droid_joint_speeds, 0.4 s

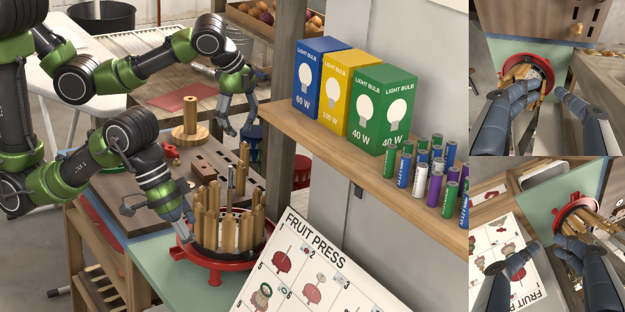R joints 58 -6 137 0 -100 -127, 330 -478 1032, 48 22 -85, 13 94 31, 22, tips 0 -20 145, 12 19 147, -12 19 146. L joints -39 37 84 -17 -86 -138, 588 -174 1062, -4 -19 -98, 100 5 -5, 22, tips 0 20 145, 12 -19 147, -12 -19 146. Torso joints 681. Base. Camera -115 -1528 1773, 41 79 -46, 90 -44 3

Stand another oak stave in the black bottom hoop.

[0.00, 0.00, 0.00, 0.00, 0.00, 0.00, 0.83, 0.000, 0.000, 0.000, 0.000, 0.000, 0.000, 0.000, 0.000, 0.000, 0.39, -0.12, 0.18, 0.21, 0.03, -0.35, 0.83, 0.000, 0.000, 0.000, 0.000, 0.000, 0.000, 0.000, 0.000, 0.000, 0.000, 0.000, 0.000, 0.000]
